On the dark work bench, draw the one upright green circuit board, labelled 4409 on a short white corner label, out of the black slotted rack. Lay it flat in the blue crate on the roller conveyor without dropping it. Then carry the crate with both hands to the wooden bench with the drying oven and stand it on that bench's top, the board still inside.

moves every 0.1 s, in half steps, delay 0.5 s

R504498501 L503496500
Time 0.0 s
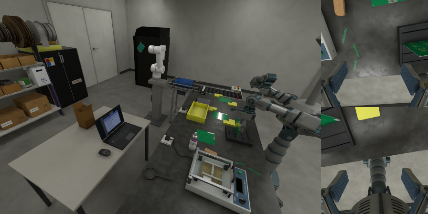C530 R723632514500600500554500584096e752610580 L646644436499600500553500585096e700596377

hold
L503496497
L503496491503500500500
L503494486504500501500
L503494480507498501500e510512482
L504496476510498501500e514516477
L503498475510500501500e512524473
R503496500 L504500473513502501500e511530472
L503502475514502500500e512536470
L504506476516502501500e511542472
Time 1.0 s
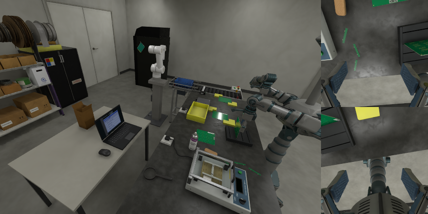C530 R723632514500600500554500584096e752610580 L646644434499600503553498585096e701597375

L503510480518506501500e507550473
L504512487520508500500e504554476
L506516497520510500500e498560482
L506518508521514501500e493566487
L506518523521518501500e490564493
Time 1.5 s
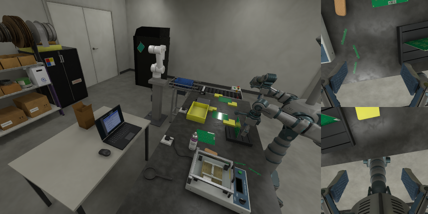C530 R723632514500600500554500584096e752610580 L646645427499599515554488584096e705605367

L506518534520522503500e480566503
L509516545520524503500e472570512
Re497502494 L513514555517528503500e465568522
L518512565514532503500e458562531
L522506575511536503500e449550543
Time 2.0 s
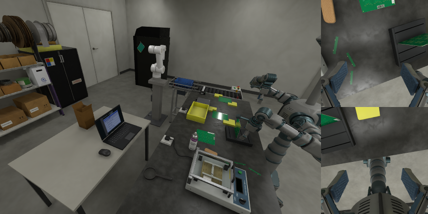C530 R723632514500600500554500584096e752610580 L646650426500594535562472574096e706622361

L528506578507538501500e450538549
L529500579503540503500e447530557
L533496577499542504500e448514558
L536490575494542509500e450502563
L537482570493540510500e452492565
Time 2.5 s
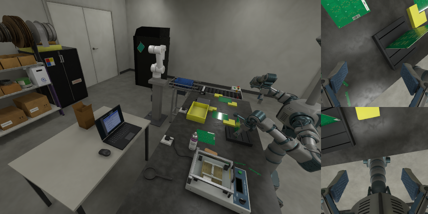C530 R723632514500600500554500584096e752610580 L648654440510587548579464550096e699638364

L537478565492538511500e458478563
L536476558487538513500e462468561
L534474551486536514500e467460560
L531474542486532517500e474456555
L530474535486528517500e479458550
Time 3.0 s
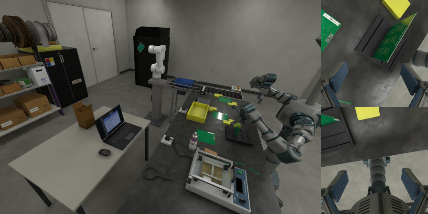C530 R723632514500600500554500584096e752611580 L656654461523589540593468517096e685644379

Re496502496 L526472531485526516500e483454548
L521474524485524516500e489456543
L519474518485520516500e493454538
L517478514486516514500e496460533
L514480511489512511500e499466524
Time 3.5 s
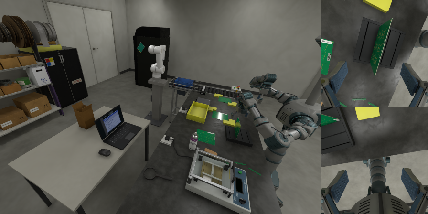C530 R723632514500600500554500584096e752610580 L664649475521595521597481488096e675635396

L513482507490510510500e500474517
L509486506493508507500e500480517
L507490504494504506500
L506494503497502503500
hold
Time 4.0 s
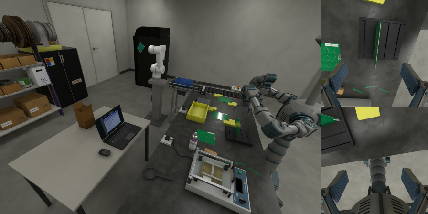C530 R723632514500600500554500584096e752611580 L668643481510599504595491471096e673622406

L503496500
hold
hold
hold
hold
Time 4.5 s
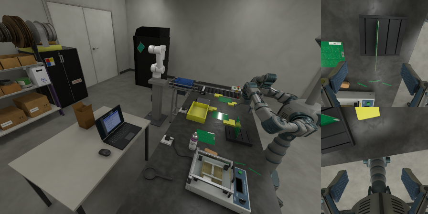C530 R723632514500600500554500584096e752611580 L670641482505600498594494467096e673617410

L506494500
L507494501
hold
L504496501
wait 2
L507518499500500500460e503498491
L510542498500500500460e504502482
L513566496500500500460e501518479
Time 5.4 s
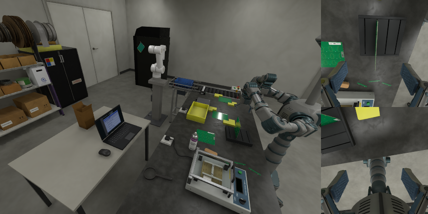C530 R723632514500600500554500584096e752611580 L670640482506600498594494467096e673617410

L513580496500500500460
L511574497500500500465
L508560497500500500479
L507548499
L506540500
L506530500
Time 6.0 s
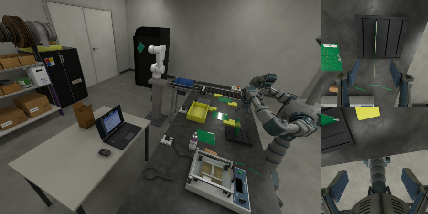C530 R723632514500600500554500584096e752610580 L672652481506600498594494467050e673618407

L506520500
L504508501
hold
hold
L503496500500500500480
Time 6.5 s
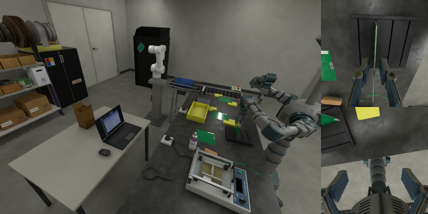C530 R723632514500600500554500584096e752610580 L673667481505600497594494467020e673626404

hold
hold
hold
hold
hold
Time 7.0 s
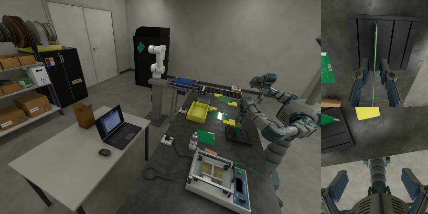C530 R723632514500600500554500584096e752610580 L673669481505600498594494467019e673627404

R504498504e507492504 L503490500
R506500511e514490511 L503480500
R507500518e517494517 L501462501
R507500527e523494522 L500448503
R510502535e531490528 L500434503500498500500e501468507
R513504544e540488534 L501428504501496499500
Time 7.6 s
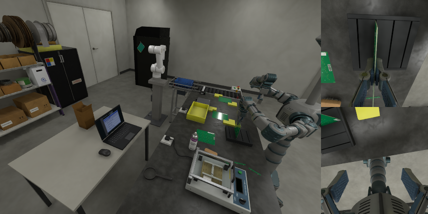C530 R723632514500600500554500584096e752610580 L673669481506600498594494467001e673627404

R513504549e546488536 L503430508501492496500
R512506554e548490536 L509444511501486493500
R512506556e551486533 L513464515503478489500
R513506555e551488531 L517480520506472486500
R513504555e551490528 L519488521506468483500
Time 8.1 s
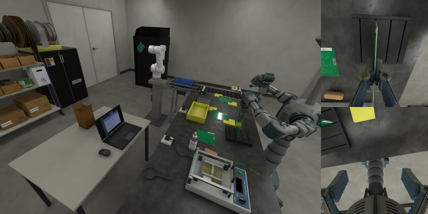C530 R724633521500600500554500584096e758607585 L672657481506600498594494468001e673622405

R512504554e547492524 L520490520506468483500
R512504554e543502525 L519490518506468483500
R513506555e543502522 L517490520506468483500
R512506556e544502521 L519490521506468483500
R512504556e540506519 L519490521507470484500
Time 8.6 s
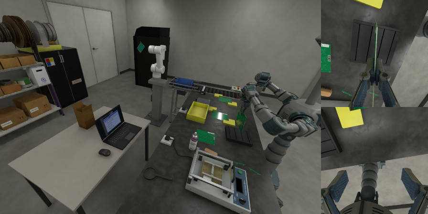C530 R727636536500600500554500584096e772604595 L675647485516599504598485486001e673617407

R513504555 L519488521507470484500
R512506554 L519488521506468483500
R512506551 L519490521506468483500
R510504547 L519490521507468482500
R510504538501498501500 L519490518508468483500
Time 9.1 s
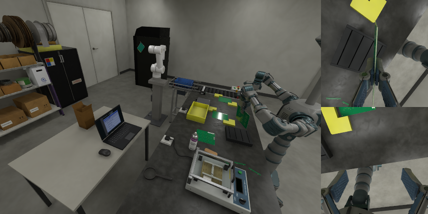C530 R729638551500600500554500584096e785603602 L679645490528595516594469514001e673618407

R509502528 L519488518507468484500
R507500518 L519488518506470483500
R504498513 L517488520506470483500
L516490521506468483500
L517490520507468484500
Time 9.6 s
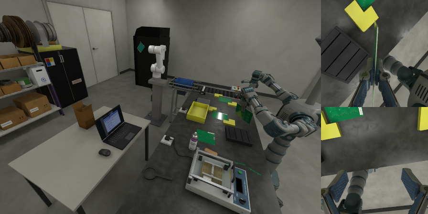C530 R731640564500600500554500584096e794608607 L683643496536588531580454538001e674619405

L516490518507470484500
L514488517506474486500e504498490
L511490511506480489500
L507494507504488493500
L506496503501494496500
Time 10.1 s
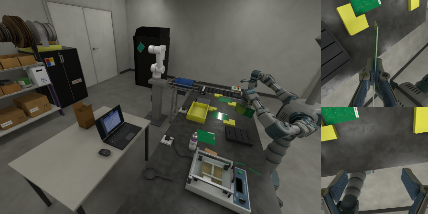C530 R732640569500600500553500585096e797609608 L687641502537580546558441556001e674621401

hold
hold
hold
hold
hold
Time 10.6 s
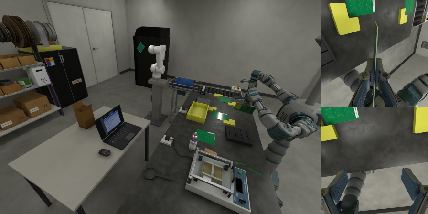C530 R732640568500600500553500585096e797610608 L689639506536574557540433562001e676621398

R504496499 L501498499
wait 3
B500499500
B499497500
L503496500 B498493501
B498489502
B497486502
B496482502
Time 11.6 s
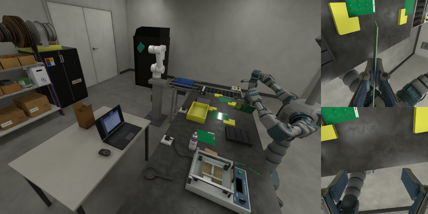C530 R732640568500600500553500585096e797609608 L689639505536574557539433563001e676621398

R507498504 B495478503
B495475503
B494472504
B493469504
B492466505
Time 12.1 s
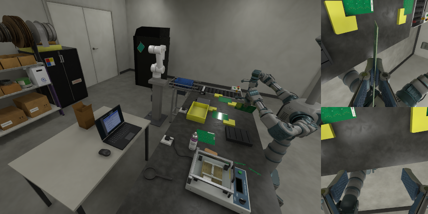C530 R735640571500600500553500585096e800610612 L693639508535574557539433563001e679621401

B492462505
B491459505
B491456506
B490453506
B489450506
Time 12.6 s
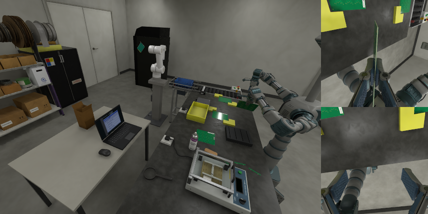C530 R745640582500600500552500586096e809610622 L703639518535574558538433563001e690621410

B489448507
B489445508
B488442508
B487440508
B487438508
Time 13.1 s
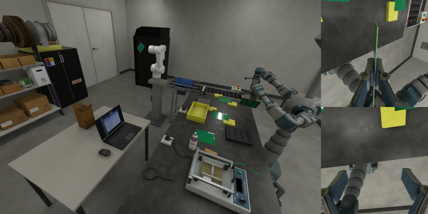C530 R760640598500600500550500587096e822610639 L719639534533574558537433564001e708621425

B486436508
B486435508
B486433509
B485431509
B485430509
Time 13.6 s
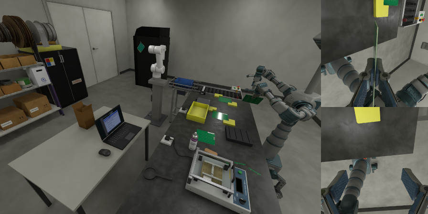C530 R778640620500600500547500588096e839610662 L740639554532574559535433565001e731621445

B485429510
B485427510
B484426509
B484426509
B484426510
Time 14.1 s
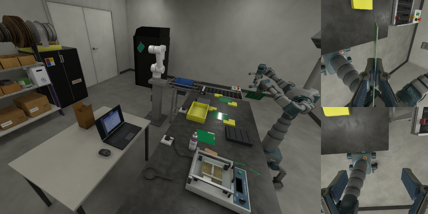C530 R799640646500600500544500590096e858610690 L763639579530574560533433566001e757621469

B485426510
B485425510
B484425510
B484425510
B484426510
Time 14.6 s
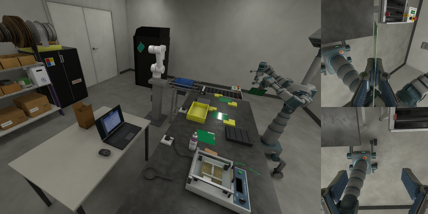C530 R821640676500600500541500591096e878610722 L787639608527574561530433568001e786621497

B484427510
B485427509
B485428509
B485429510
B485431509
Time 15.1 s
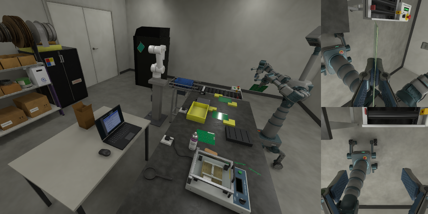C530 R842640707500600500537500593096e897610755 L811639638525574562528433569001e814621527

B486432509
B486434509
B486435509
B487437508
B487439508
